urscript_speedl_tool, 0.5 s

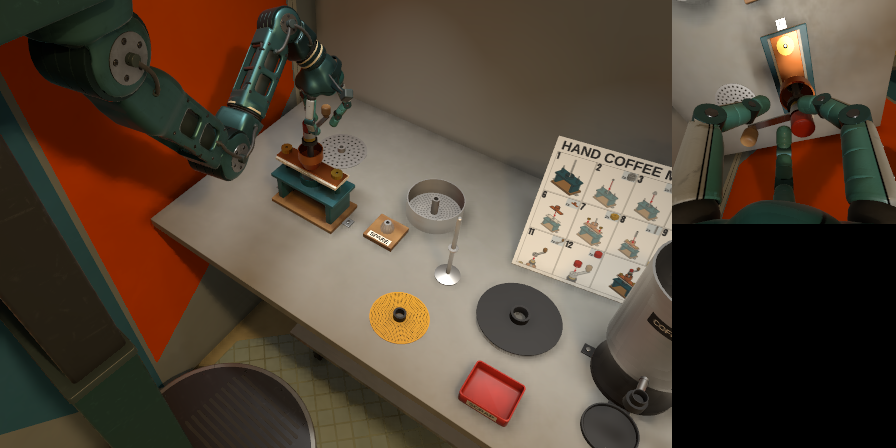R -48 764 965, -1 100 0, -99 -1 -13, 34, tips 0 -26 152, 22 13 152, -22 13 153. Base. Camera 1774, -2 75 66, 100 2 0

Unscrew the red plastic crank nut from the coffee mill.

speedl(in_tool([0.027, 0.054, 0.000, 0.01, 0.00, 0.07]), a=5)
rq_move(195)
set_thumb([0.000, 0.000, 0.000])
set_index([0.004, 0.001, 0.003])
set_middle([0.000, 0.000, 0.000])
set_base([0.000, 0.000, 0.000])
